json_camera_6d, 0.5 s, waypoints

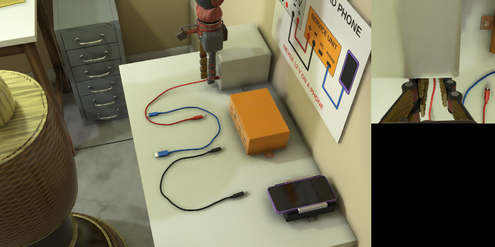R 71 -144 1298, 4 67 75, 24 72 -65, 17. Camera 921, -3 -67 -74
{"arm": {"position": [0.071, -0.144, 1.298], "rotation": [0.969, -0.209, 0.134, 0.245, 0.717, -0.653], "gripper": 0.017}}

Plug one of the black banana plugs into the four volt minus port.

{"arm": {"position": [0.065, -0.145, 1.285], "rotation": [0.969, -0.202, 0.141, 0.245, 0.719, -0.650], "gripper": 0.021}}
